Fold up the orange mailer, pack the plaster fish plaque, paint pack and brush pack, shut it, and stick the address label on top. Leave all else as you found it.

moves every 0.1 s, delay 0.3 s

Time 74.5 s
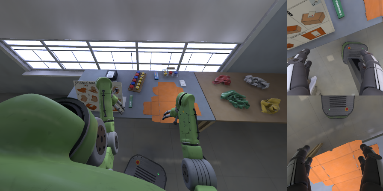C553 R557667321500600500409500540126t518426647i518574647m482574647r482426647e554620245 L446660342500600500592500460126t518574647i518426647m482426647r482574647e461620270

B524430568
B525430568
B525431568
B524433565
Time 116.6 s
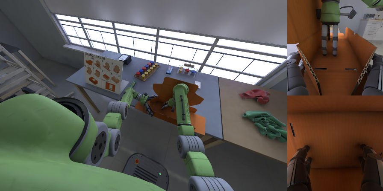C553 R559675345500600501408500539126t518426647i518574647m482573646r482425647e555625269 L529671353590522462461500408126t518588636i518415639m482416640r482589637e467617311

Rr500504501 Lt500499500i500503502r500499500
Rm500497502 Lt500499500i500503501m500501500r500499500
Lt500501499i500501500m500499499r500501500
Rt500503501 Lt500502498i500499499m500498498r500502499
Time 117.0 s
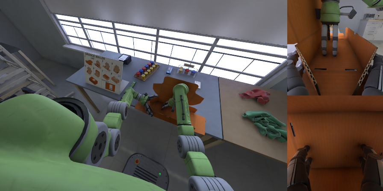C553 R559675345501600500408500539126t519426647i518574646m482574646r482426647e555625269 L529671353590522462461500408126t518590635i518410636m482414638r482590636e467617311

Rm500497501 Lt500503498i500498499m500497498r500502499
Lt500506495i500491495m500491495r500505497
Lt500507495i500490494m500491495r500505497
Rt500503501 Lt500506496i500493496m500493496r500504498
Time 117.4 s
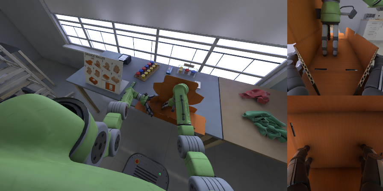C553 R559675345500600501408500539126t519426647i518574646m482574647r482427647e555625269 L529671353590522462461500408126t518591634i518411636m482413638r482593634e467617311

Rr500502501 Lt500504497i500498499r500502499
Lt500501500m500498499
Lt500498502
Rt500503501 Li500503503m500504503r500497503
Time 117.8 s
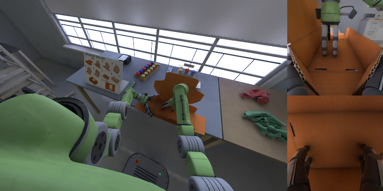C553 R559675345500600501408500539126t519426647i518574646m482574647r482427646e555625269 L529671353590522462461500408126t518599628i518402631m482404633r482597632e467617311

Lt500496503i500508505m500509506r500492505
hold
Li500506504
Lt500493504i500507504m500508503r500492504
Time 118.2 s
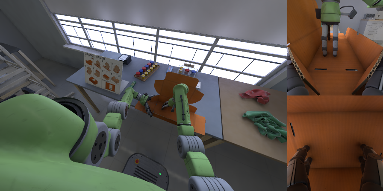C553 R559675345500600501408500539126t519426647i518574646m482574647r482426646e555625269 L529671353590522462461500408126t518600628i518401631m482403632r482598632e467617311

Rm500498500 Lt500493505i500508505m500509504r500490506
Li500507504r500490505
Ri500497502r500502502 Lt500499501i500502501m500503501r500493504
Rm500498501 Lt500502499i500498499m500501501r500495503
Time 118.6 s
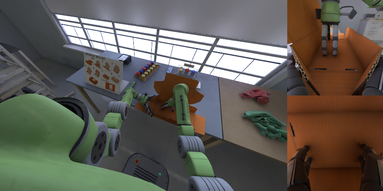C553 R559675345500600501408500539126t518426646i518574646m482574647r482426646e555625269 L529671353590522462461500408126t518596631i518406634m482412638r482592635e467617311

Lt500503498i500497498m500499500r500497502
R500501496 Lt500502499i500499499m500497498r500499500
R500491494500500501500 Lt500502499i500495497m500489494r500505497
R504479491503502504500i500498501r500502500 Li500495496m500489493r500506496
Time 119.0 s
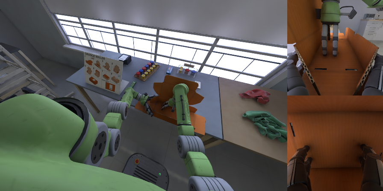C553 R559675345500600501408500539126t519426646i518574647m482574646r482426647e555625269 L529671353590522462461500408126t518593634i518410636m482414638r482591636e467617311

R511468488508504507500t500499500i500500499m500501500r500500499 Lm500494496
R518464484513506511500i500502499r500498499 Li500499499r500501499
R525463480517508515500t500498500r500498499
R529468479516511518500t500499499i500502499 Lt501499500i500498499
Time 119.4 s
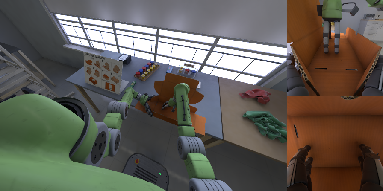C553 R559671343498600502408498539126t518428647i518572648m482572647r482428648e555624266 L529671353590522462461500408126t518596632i518404633m482405633r482595633e467617310

R531477480511513519500r500499499 Li500498499r500501500
R532488482504515520500
R533497482498517521500
R533503482494518521500
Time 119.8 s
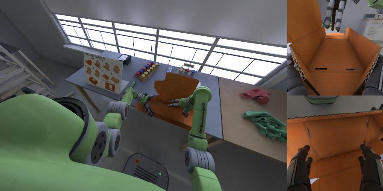C553 R567656337480595524416471546126t518426647i518573647m482574647r482427647e562627253 L529671353590522462461500408126t518596631i518404633m482404633r482595633e467617311

R532504482493519521500 Lt500499501
R532504482493519521500
R532504481493518521500 Li500501501
R532504481493518521500e520496496
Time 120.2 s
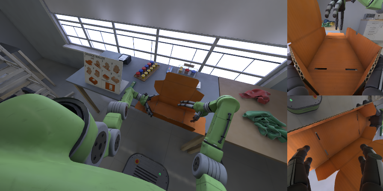C553 R580654330460586531441450564126t518426646i518574647m482574647r482426646e569625247 L529671353590522462461500408126t519596631i518403632m482404633r482596633e467617311

R532505482493518521500 Li500502501
R529506484492517521500 Lt499499501
R523508487490516521500
R515512492488513521500
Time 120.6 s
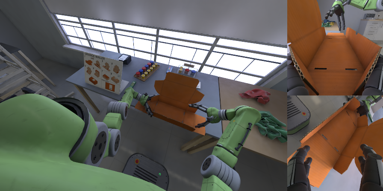C553 R593655323444575536478445580126t518426646i518574647m482574647r482426646e577623245 L529671353590522462461500408126t519595632i518403632m482404633r482596633e467617311

R508515497486510522500 Lt500499500
R503517501486508523500
R501519502485508523500
R501519502485508523500
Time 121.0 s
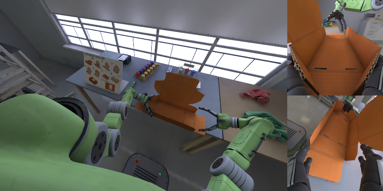C553 R603658318432561540513456589126t518426646i518574647m482574647r482426646e585620245 L528671353590522462461500408126t518595632i518404633m482404633r482596633e466617311

R501518502485507523500
R500514501488506517500
R500506500494503508500
hold
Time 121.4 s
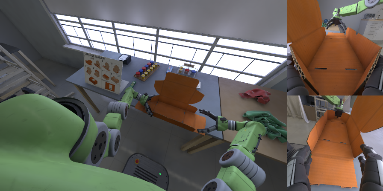C553 R604666319418543538534484593126t518426646i518574647m482574647r482426646e596615251 L528671353590522462461500408126t518595631i518404633m482404633r482596633e466617310

hold
hold
Rt500498499i500502499m500502499r500499499 Lt501500501
Rt500491496i500509496m500509496r500491496
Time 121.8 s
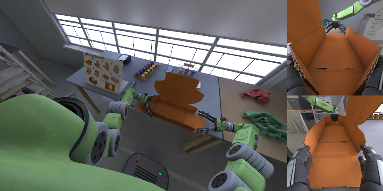C553 R604669320414534537540500592126t518426646i518574647m482574647r482426646e602613255 L528671353590522462461500408126t518595631i518404633m482404633r482596633e466617310

Rt500482489i500519490m500519489r500481490
Rt500478484i500524485m500524484r500476485 Lt500499501
Rt500482485i500519486m500520486r500481486
hold
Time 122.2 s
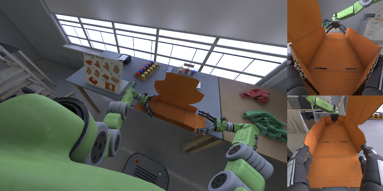C553 R604669320414534538540500592126t518423645i518577645m482576646r482423645e602613255 L528671353590522462461500408126t519596632i518404633m482404633r482596633e466617311

hold
hold
hold
Lt500497502i500501501m500501501r500501499
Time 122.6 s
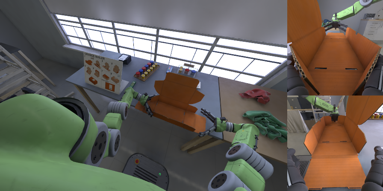C553 R604669320414534537540500592126t518400628i518600630m482601630r482400630e602613255 L528671353590522462461500408126t519596632i518404633m482404633r482596633e466617311

Lt500494504i500506504m500506504r500496503
Lt500492505i500511506m500510506r500492505
Li500510506
Lt500495503i500507504m500506503r500494503
Lt500496503r500496502
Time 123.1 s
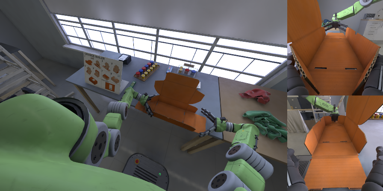C553 R604669320414534537540500592126t518399627i518602629m482602629r482399630e602613255 L528671353590522462461500408126t519593634i518406634m482408635r482595634e466617311

Lt500498502i500501501m500501501r500498501
Re496509497 Li500499500r500499500
Re497509498 Lm500499500
Lt499500500i500500499m500499499r500501499
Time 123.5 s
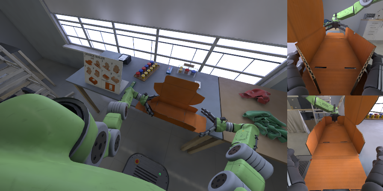C553 R604669320414534537540500592126t518399627i518602629m482602629r482399630e602613255 L528671353590522462461500408126t519589637i518412637m482414638r482589637e466617311

hold
Li500501500m500498498r500502498
hold
Lr500502499
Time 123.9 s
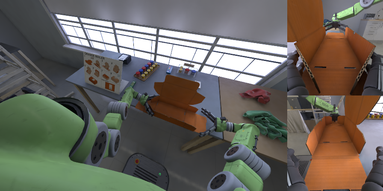C553 R604668320414534538540500592126t518399627i518602629m482602629r482399630e601615254 L528670353590522462461500408126t518589637i518410636m482412638r482589636e466617310

L498499499t501499500
hold
hold
hold
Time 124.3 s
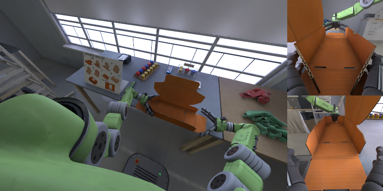C553 R604668320414534538540500592126t518399627i518602629m482602629r482399630e601615254 L528670353590522462461500408126t518590637i518410636m482411636r482592635e466617310

R488502505e494500502 Le501493506
R476504510
R470503513
R472501511t500503502i500497502m500497502r500503502 L499499499
R481499507t500505504i500494503m500494503r500506503 Lm500499500
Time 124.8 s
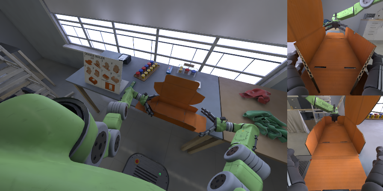C553 R602669321414534538540500592126t518399627i518602629m482602629r482399630e600616255 L528671353590522462461500408126t519589636i518410635m482410636r482592635e466616311

R490499503t500507507i500492505m500492505r500508505
R496498501t500499500i500502499m500489507
R497499500t500498498m500493504r500507505 Li500501501
R497499500m500490506r500510507
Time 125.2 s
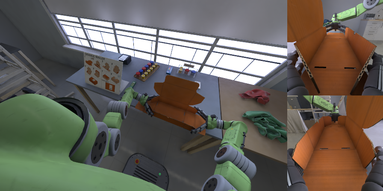C553 R592671325414534537540500592126t518402629i518598631m482599631r482403632e593620254 L528671353590522462461500408126t519589636i518410635m482410636r482592635e466616311

R497498500t500508505i500492505m500499500r500504502
Rt500509507i500489507m500499501r500504502
Rt500508506i500490506m500499500
Rt500506504i500493504m500497501r500504501
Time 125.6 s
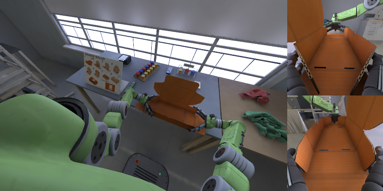C553 R591671326414534537540500592126t518402629i518600630m482588637r482411637e591620254 L528671353590522462461500408126t519589636i518409635m482409636r482592635e466616311

Rt500506504i500493503m500495502r500505502
Ri500495502r500504502
R499498499m500497502r500503502
R500498499t500502502i500498502r500503502
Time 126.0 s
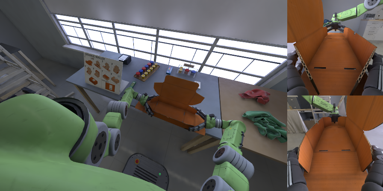C553 R590671326414534537540500592126t518411636i518590637m482586638r482415639e591620254 L528671353590522462461500408126t519589636i518409635m482409636r482592635e466616311

R501498499t500502501i500498501m500498501
R502498498t500503502i500496502m500497502r500503502
R502498498t500503502m500497502
Ri500497502
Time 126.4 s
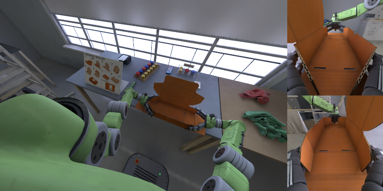C553 R591670326414534537540500592126t518415639i518585638m482582640r482420641e591620254 L528671353590522462461500408126t519589636i518409636m482409636r482592635e466616311

R501499498t500503501i500497502m500497501r500504502
Rt500503501i500497502m500497501r500505502
Rt500506503i500493504m500494503r500506503 Li500501500
Rt500509505i500489506m500491505r500510505
